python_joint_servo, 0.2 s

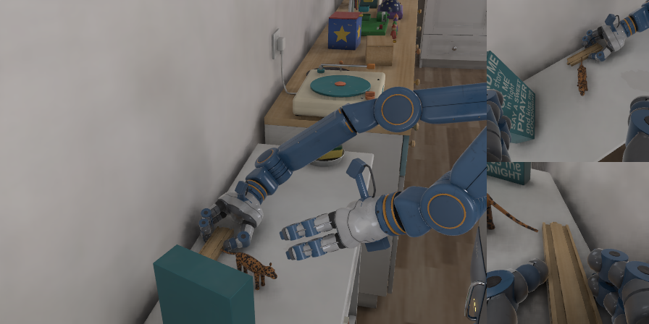R joints 2 91 2 36 64 50 -41, 706 64 21, 35 87 -36, 93 -29 21, 36, tips 0 -30 115, 15 28 117, -14 30 118. L joints 13 9 -11 141 -52 -33 83, 455 245 205, 81 -27 -52, -43 -88 -21, 115, tips 0 72 116, 15 -71 117, -15 -71 117. Torso joints 23. Camera 356 908 681, 28 -84 -47, -95 -30 -5
right.servo_j([0.039, 1.583, 0.037, 0.625, 1.109, 0.865, -0.710])
right.gripper.move(0.036)
right.move_thumb(0.000, -0.030, 0.115)
right.move_index(0.015, 0.028, 0.117)
right.move_middle(-0.014, 0.030, 0.118)
left.servo_j([0.236, 0.162, -0.195, 2.464, -0.913, -0.568, 1.446])
left.gripper.move(0.115)
left.move_thumb(0.000, 0.072, 0.116)
left.move_index(0.015, -0.071, 0.117)
left.move_middle(-0.015, -0.071, 0.117)
torso.move(0.023)

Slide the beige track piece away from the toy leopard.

right.servo_j([0.075, 1.492, 0.102, 0.834, 1.176, 0.749, -0.851])
right.gripper.move(0.019)
right.move_thumb(0.000, -0.023, 0.114)
right.move_index(0.015, 0.023, 0.116)
right.move_middle(-0.016, 0.023, 0.116)
left.servo_j([0.235, 0.161, -0.194, 2.464, -0.911, -0.568, 1.445])
